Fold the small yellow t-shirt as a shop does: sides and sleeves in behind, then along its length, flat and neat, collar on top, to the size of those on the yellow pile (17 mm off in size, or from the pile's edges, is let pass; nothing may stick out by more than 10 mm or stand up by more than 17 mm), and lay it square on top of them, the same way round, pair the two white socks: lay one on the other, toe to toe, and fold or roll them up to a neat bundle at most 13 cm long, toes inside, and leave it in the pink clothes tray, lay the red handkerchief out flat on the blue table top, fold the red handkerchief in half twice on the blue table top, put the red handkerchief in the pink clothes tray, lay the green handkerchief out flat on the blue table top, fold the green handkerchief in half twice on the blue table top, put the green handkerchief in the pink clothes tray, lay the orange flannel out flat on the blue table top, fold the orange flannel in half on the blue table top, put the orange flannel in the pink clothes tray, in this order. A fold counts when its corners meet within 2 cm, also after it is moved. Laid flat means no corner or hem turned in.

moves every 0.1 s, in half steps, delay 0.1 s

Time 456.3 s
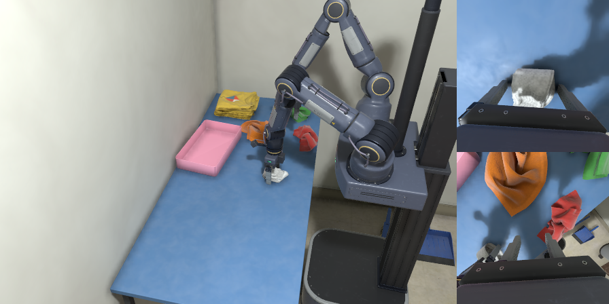C538 R567761639500600500583500556051e603633637 L542796583500600500541500591106e552666552

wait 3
R501500498
R501500496 L501498496
hold
R501498496
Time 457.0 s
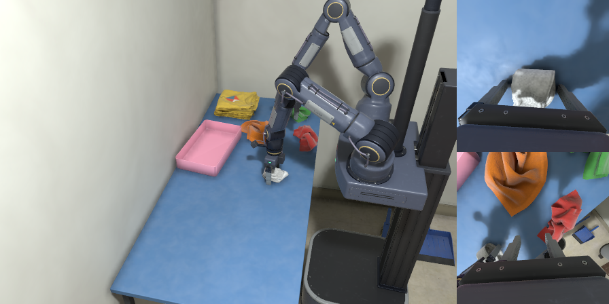C538 R567761639500600500583500556051e603633637 L542796583500600500540500591106e552666552

R501498498
hold
L501500498500500500494
hold
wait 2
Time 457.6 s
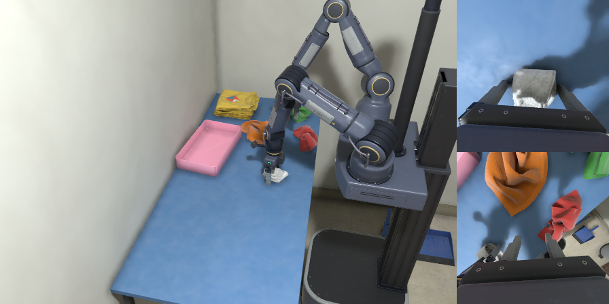C538 R566761639500600500583500556051e603633637 L542796583500600500540500591100e552666552

L503498499500500500492
hold
L501498498500500500492
hold
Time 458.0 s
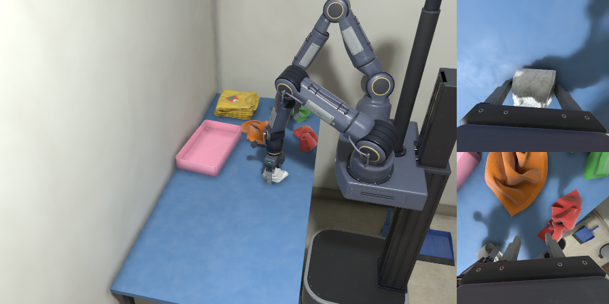C538 R566761639500600500583500556051e603633637 L542796583500600500540500591084e552666552

hold
L502498501500500500492
hold
hold
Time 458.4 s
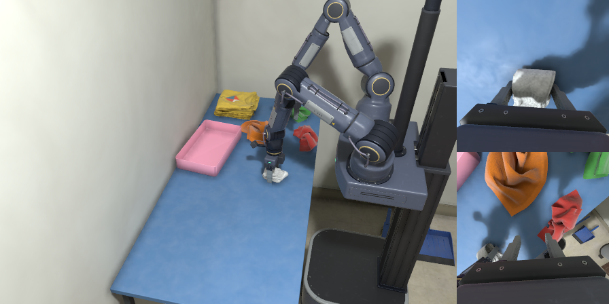C538 R566761639500600500583500556051e603633637 L542796583501600500540500591076e552666552

L501500498502500501492
hold
hold
hold
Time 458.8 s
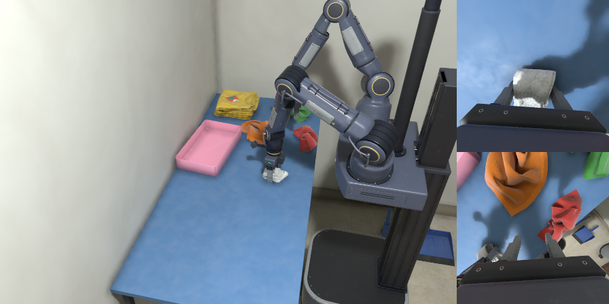C538 R566761639500600500583500556051e603633637 L542796583500600500540500591068e552666551

hold
hold
hold
hold
hold
hold
hold
hold
hold
hold
hold
hold
hold
hold
hold
hold
hold
hold
hold
hold
hold
hold
hold
hold
hold
hold
hold
hold
hold
hold
hold
hold
hold
hold
hold
hold
hold
hold
hold
hold
hold
hold
hold
hold
hold
hold
L503498499500500500492
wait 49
L501500498500500500492
hold
hold
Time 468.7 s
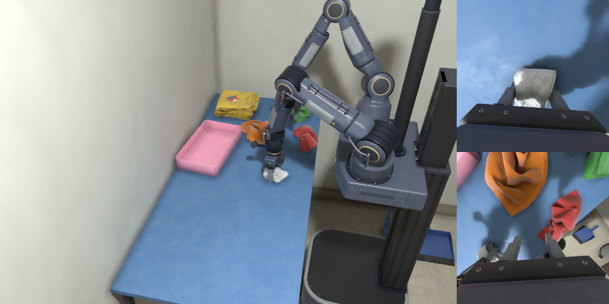C538 R566761639500600500583500556051e603633637 L542796583501600500540500591059e551666551

hold
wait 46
L501498498499500502492
hold
L503498499500500500500
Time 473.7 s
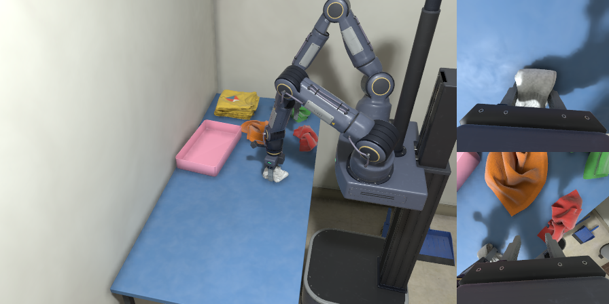C538 R566761639500600500583500556051e603633637 L542796583500600500540500591052e552666552

hold
hold
hold
L501498498500500500497
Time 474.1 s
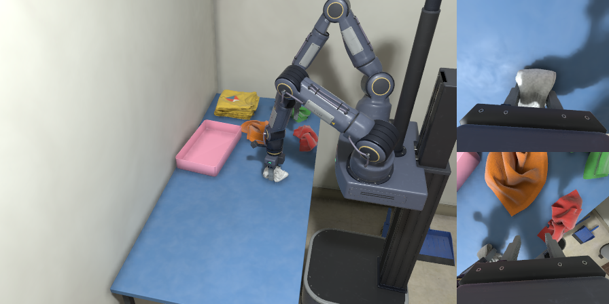C538 R566761639500600500583500556051e603633637 L542796583500600500540500591044e552666552

hold
hold
L501500498500500500495
hold
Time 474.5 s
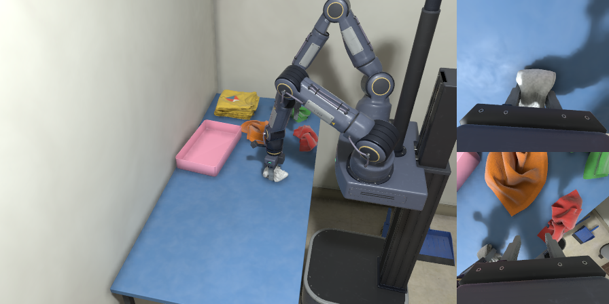C538 R566761639500600500583500556051e603633637 L542796583500600500540500591037e552666552

L503500499500500500497
hold
hold
hold
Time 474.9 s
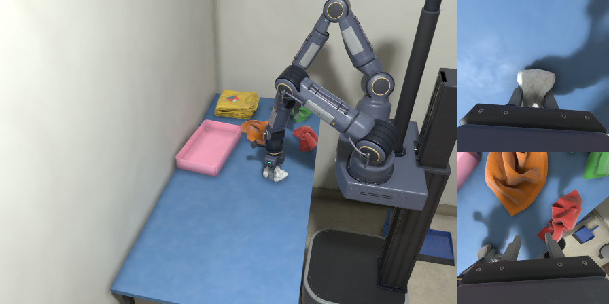C538 R566761639500600500583500556051e603633637 L542796583500600500541500591034e552666552

hold
hold
L501498498500500500503
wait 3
L502500501500500500497
hold
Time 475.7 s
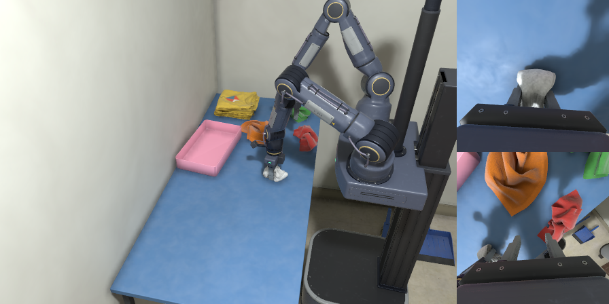C538 R566761639500600500583500556051e603633637 L542796583501600500540500591037e552666552

hold
L501498498502500501509
hold
hold
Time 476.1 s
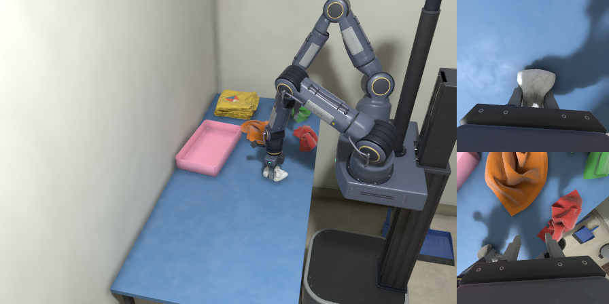C538 R566761639500600500583500556051e603633637 L542796583500600500540500591034e552666551

L501498498500500500495
L501490498
L501478498
L500462500
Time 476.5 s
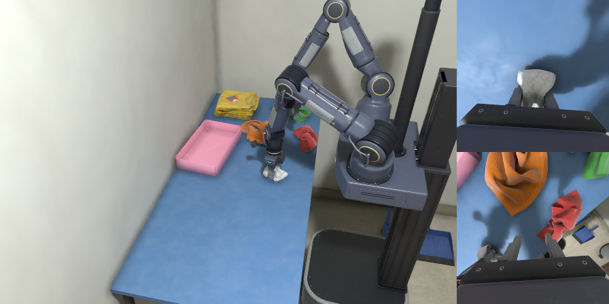C538 R566761639500600500583500556051e603633637 L542794583500600500540500591034e552664551

L496452501
L489444502
L484446503
L480452504
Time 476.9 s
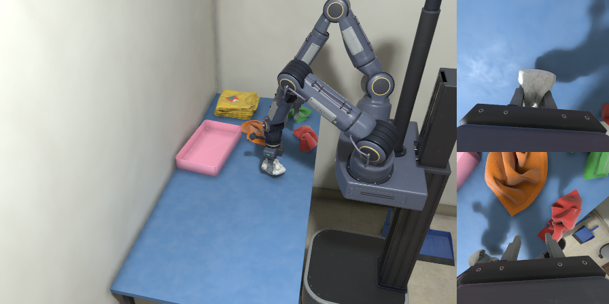C538 R566761639500600500583500556051e603633637 L540783584500600500541500591029e553657545

L475458506500498500500
L466462507
L459464507500498500500
L451468507500498500500
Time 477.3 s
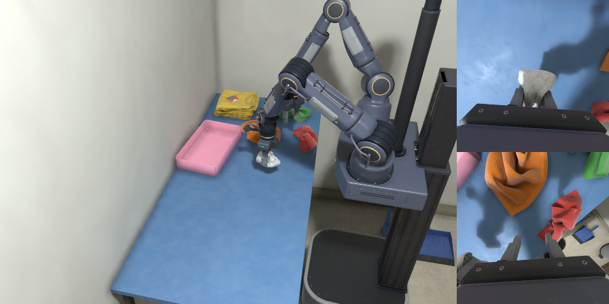C538 R566761639500600500583500556051e603633637 L533775585500600500539500592029e553654541

L446472509
L444478511500498500500
L446482509
L453488507499498502500
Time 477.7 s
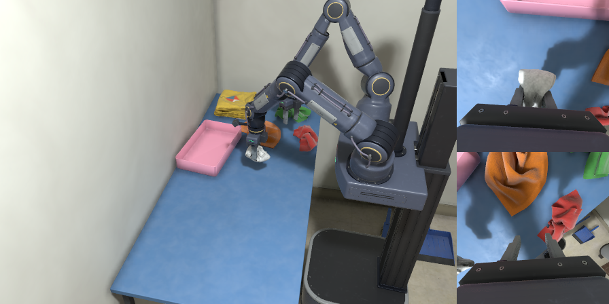C538 R566761639500600500583500556051e603633637 L521770588501600500538500592029e550657539

L466494506499498502500e486520497
L484498503e491514497
L496498499
hold
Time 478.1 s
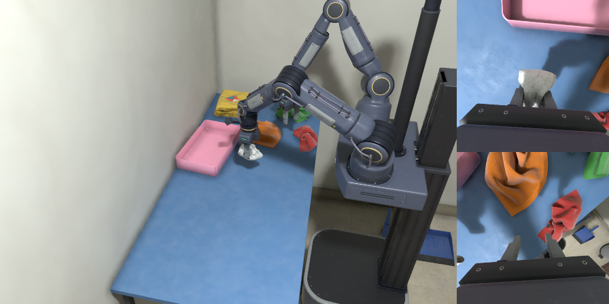C538 R566761639500600500583500556051e603633636 L516769589500600500537500593029e549660539

hold
hold
hold
B505500500
B518500501
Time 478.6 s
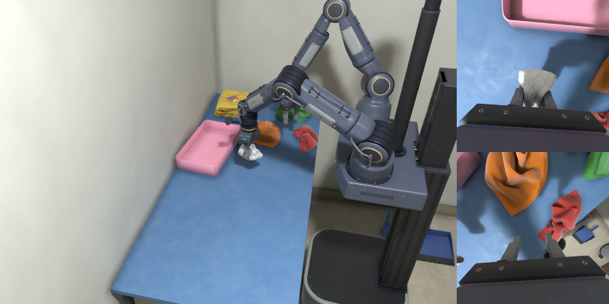C538 R566761639500600500583500556051e603633637 L515769589500600500537500593029e548659539

B533500501
B545500502
B552500502
B553500502
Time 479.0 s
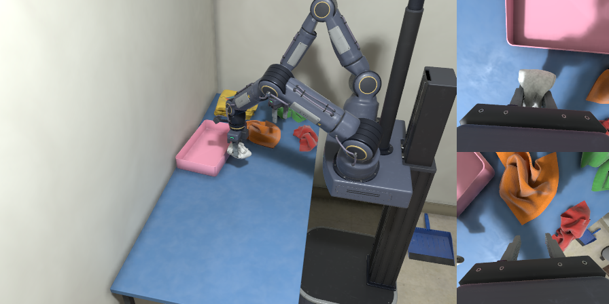C538 R548761643500600500583500556051e585633641 L498769593500600500537500593029e531660543

B549500502
B540500501
B527500501
B512501500
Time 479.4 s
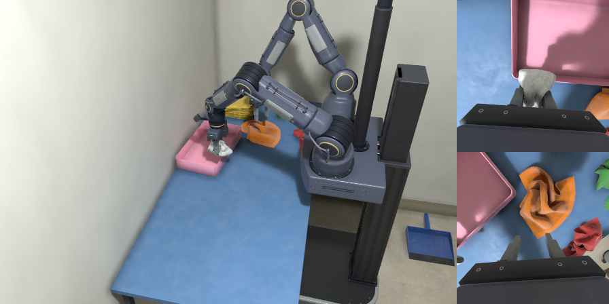C538 R531761648501600500582500557051e569633646 L481769597500600500536500593029e515659547

hold
hold
hold
hold
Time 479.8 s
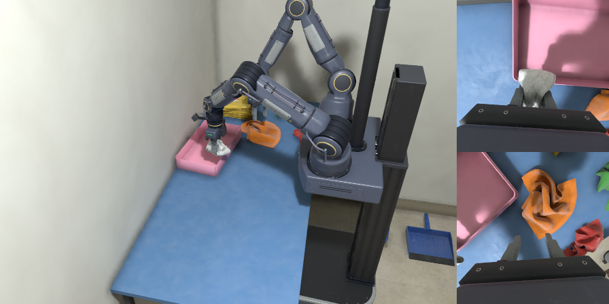C538 R531761647500600500582500557051e568633646 L482769597500600500537500593029e514659547

hold
hold
hold
L491498503
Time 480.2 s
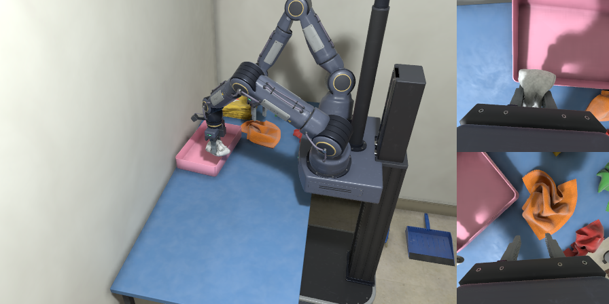C538 R531761648500600500582500557051e568633646 L481769597500600500537500593029e514659547

L478498508
L466500512
L461500516
L456500519
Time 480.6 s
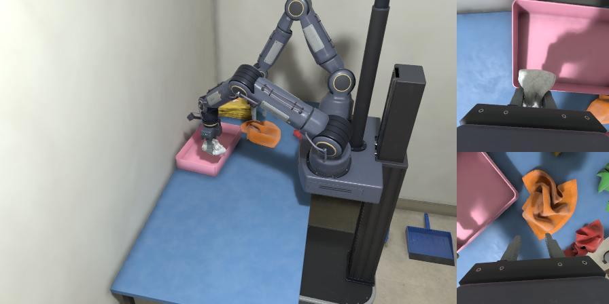C538 R531761648500600500582500557051e568633646 L474769600500600500536500593029e512664549

L456500517
L457500515
L464500513
L469504511502502501500
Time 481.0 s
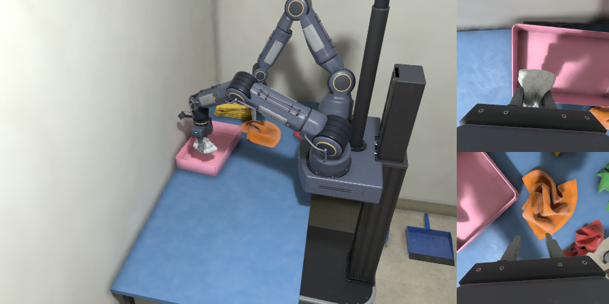C538 R531761648500600500582500557051e568633646 L465770604500600500536500593029e510672552

L474512508
L480526504
L482536502499500502500
L489534501
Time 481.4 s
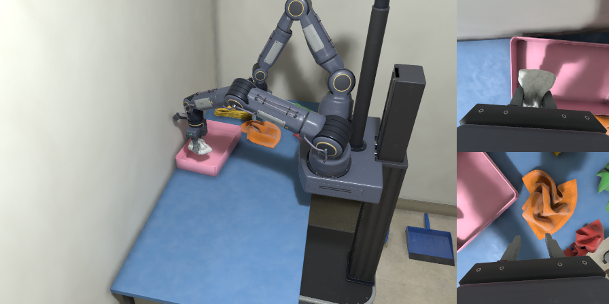C538 R531761648500600500582500557051e568633646 L460775605500600500537500593029e509680555

L494526500
L498512499
hold
L503498499
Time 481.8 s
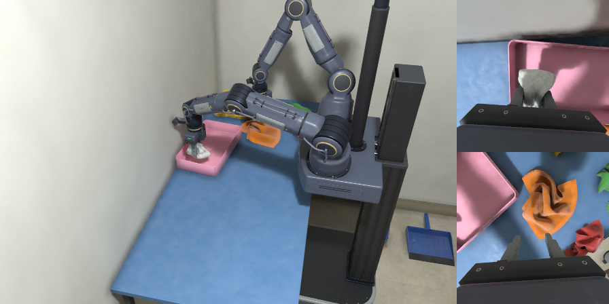C538 R531761648500600500582500557051e568633646 L459778605500600500537500593029e508683556

hold
hold
L501504498
L501510498
L501520498
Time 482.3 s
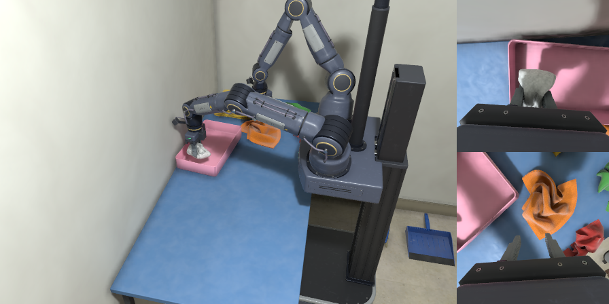C538 R531761648500600500582500557051e568633646 L459779605500600500537500593029e508684556

L501526496
L502532494
L502532494
L501530496
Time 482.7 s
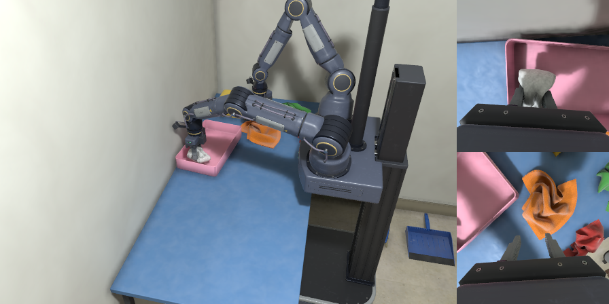C538 R531761648500600500582500557051e568633646 L459785605500600500537500593029e508688557

L499530496
L500524494
L502514494
L501506496
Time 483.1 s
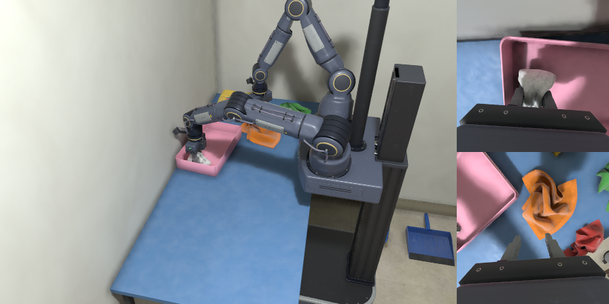C538 R531761648500600500582500557051e568633646 L459791604500600500537500593029e507692557

hold
hold
hold
L503500499
L503504499
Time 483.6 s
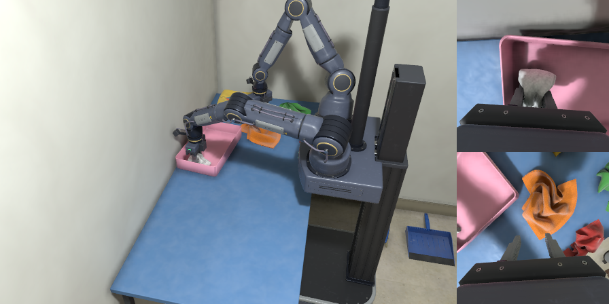C538 R531761648500600500582500557051e568633646 L459792604500600500537500593029e507693557

L503506499
L501508498
hold
hold
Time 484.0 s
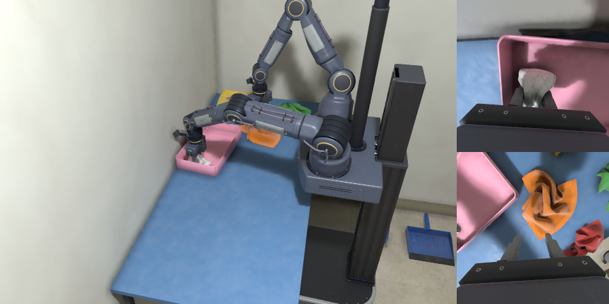C538 R531761648500600500582500557051e568633646 L459794604500600500537500593029e507694557

L503500499
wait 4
L504498501500500500509
L504496506500500500518
L505496510
L505498510500500500527
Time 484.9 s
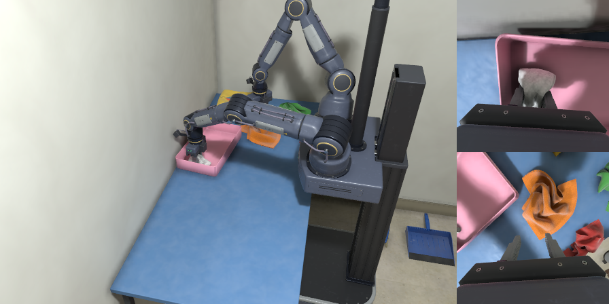C538 R531761648500600500582500557051e568633646 L459794605500600500537500593036e508694558

L506498508
L506498508500500500509
L506498508
L506498508500500500510
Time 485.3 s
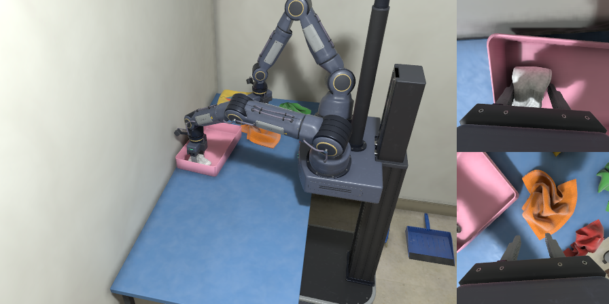C538 R531761648500600500582500557051e568633646 L460794607500600500537500593066e508695560

L506498508
L508498509502500501509
L508498509
L506498508500500500509
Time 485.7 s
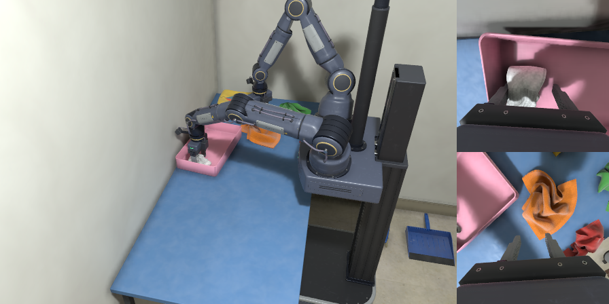C538 R531761648500600500582500557051e568633646 L461794609500600500537500593085e509695561

L506498508
L506498508
hold
L502498501
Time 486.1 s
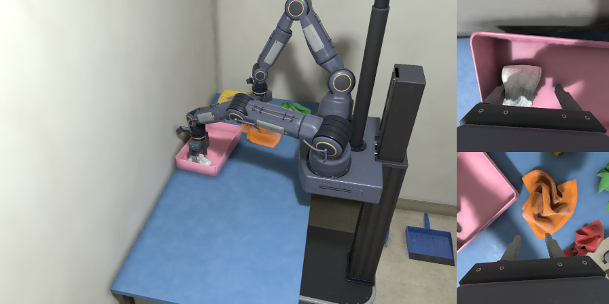C538 R531761648500600500582500557051e568633646 L462794611500600500537500593094e510696562

hold
hold
L503488499
L501478498
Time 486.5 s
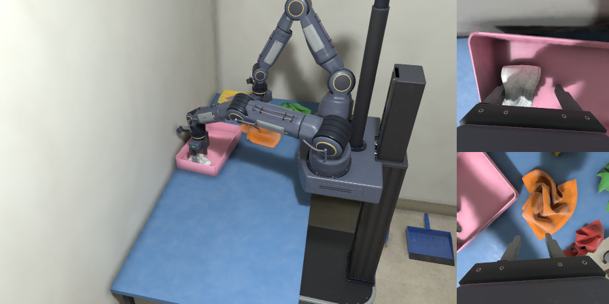C538 R531761648500600500582500557051e568633646 L462792612500600500537500593094e510696562

L501464498
L503456497
L503448499
L503448499500500500496
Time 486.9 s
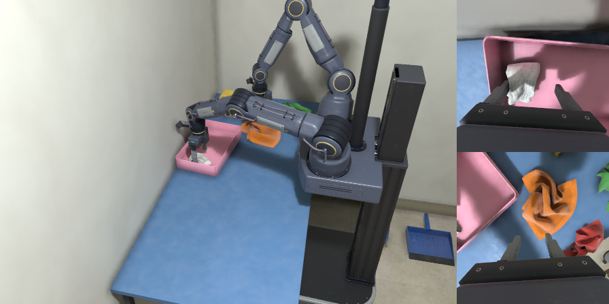C538 R531761648500600500582500557051e568633646 L462784611500600500537500593094e510689561

L506448496
L513450492500500500491
L519450487
L526452486500500500496e502452475
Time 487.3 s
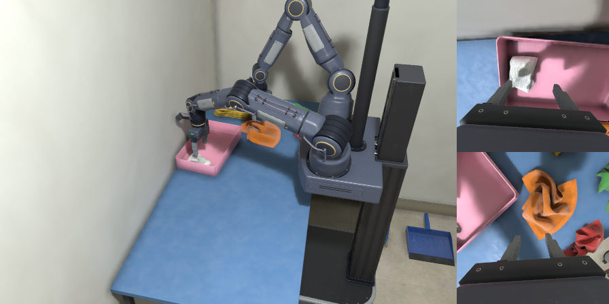C538 R531761648500600500582500557051e568633646 L464774610500600500538500593085e511679559

L529456482e503452473
L530462480
L527470484
L521478488
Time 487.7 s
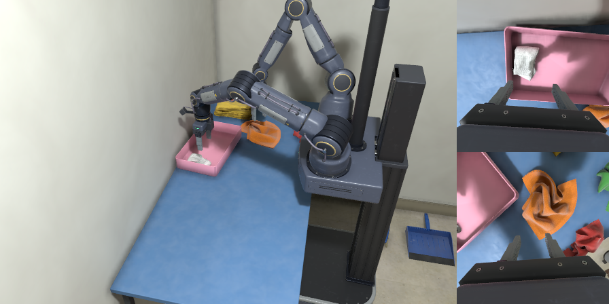C538 R531761648500600500582500557051e568633646 L469766607499600500537500593081e512668553

L511488493
hold
hold
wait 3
B495498500
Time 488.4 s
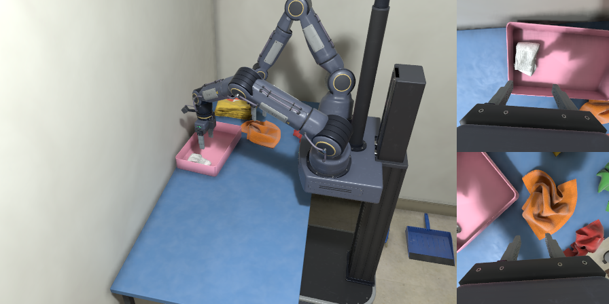C538 R531761648500600500582500557051e568633646 L471765606500600500537500593081e513666553

B484493500
B469486499
B457481498
B452478498
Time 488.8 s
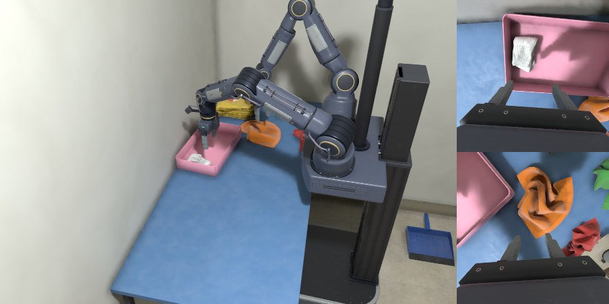C538 R540761649501600500582500557051e581632648 L480765608500600500538500593081e525666554

B452479499
B459482499
B472487499
B487494500
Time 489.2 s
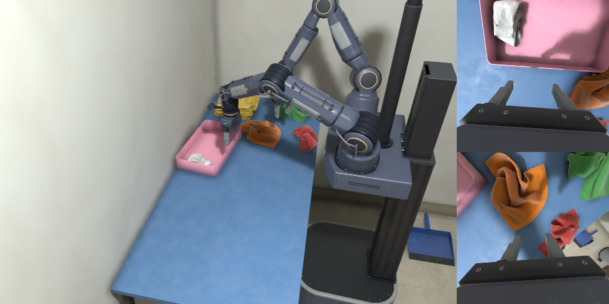C538 R562761652500600500583500556051e599633651 L501764611499600500538501592081e543667558

hold
hold
hold
hold
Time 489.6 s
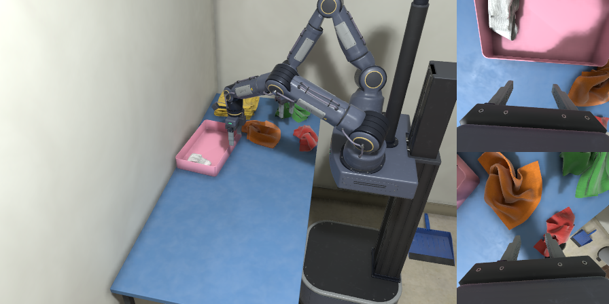C538 R563761652500600500583500556051e600633651 L502765611500600500538500593081e544667558

R508498503500504500500 L515496499500506500496
R509498510500508500497 L527496496500512500492
R514500515500514500500 L541494497500518500500
R520500522500520500500 L556494498500524500486
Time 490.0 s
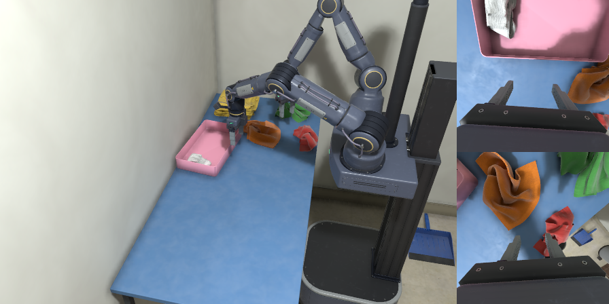C538 R564761654500600500585500553051e601633651 L506764611500600500543500590081e545663557

R523500525500524500500 L566494499500530500500
R523502527502526501497 L570494500500532500481
R523502525502526501500 L569494502500532500500
R521502524500524500500 L568498504500532500488
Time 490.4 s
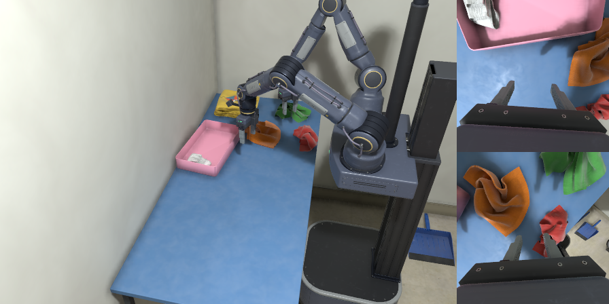C538 R569762659500600500593500537045e603632653 L519764611500600500561501579063e549657556

R522502522500524500500 L568498506500532500500
R520504522500524500496 L565498507500532500495
R520504522500526500500 L565498507500532500500
R519504519500526500500 L564498509501532498496
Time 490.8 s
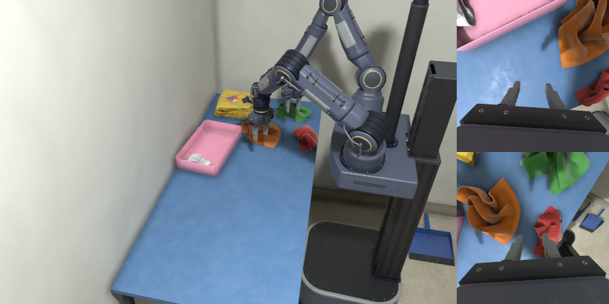C538 R573763665500600500598500520041e604632655 L533763613499600500579501562052e552653557

R517504518502524501500 L562498510501532498500
R518506517502522501500 L561500512500532500500
R518506517500522500500 L564502515500532500500
R519506519500522500497 L565504520501532498495e506504519
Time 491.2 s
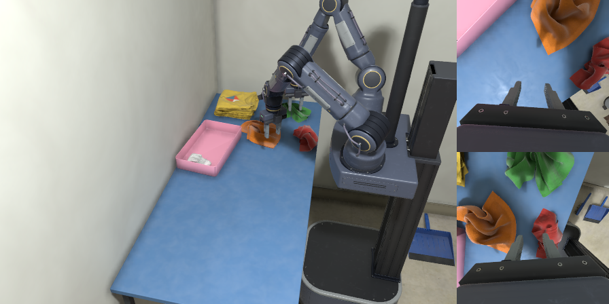C538 R576764669500600500600500502041e604633656 L546763616499600500591501542048e555651560

R517506518501520498500 L564506522501532498500e506510521
R516508516501520498500 L562510523501532498500
R516510516501522498500 L563512526501534498500
R515512513500520500500 L559512524500532500495
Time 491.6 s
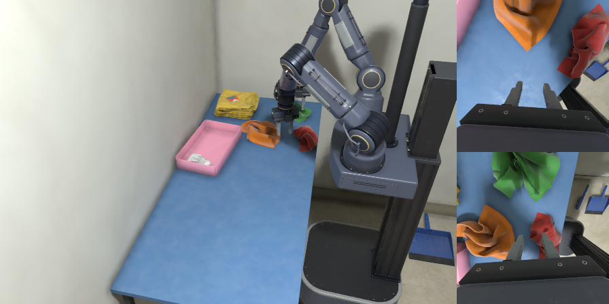C538 R580766673501600500599499486038e604634658 L560765621501600500598499519043e557653565

R513514511500520500500 L557516524500532500500
R512516508500522500500 L552520522501532498500
R509520505501520498500 L544522519501530498500
R508526501499518497500 L539526515501528498500
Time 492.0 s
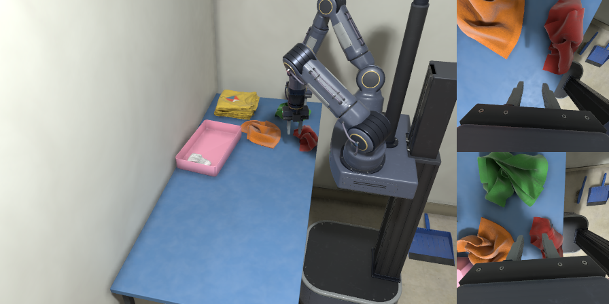C538 R582769675501600500596499471038e601637660 L571769626502600500600498495038e560656572

R505538497499516497500 L532540513501524498500
R504550495499512497500 L526552511499518497497
R504548495501508498500 L517548506499512497500
R504538495500506500500 L512538502501508498500
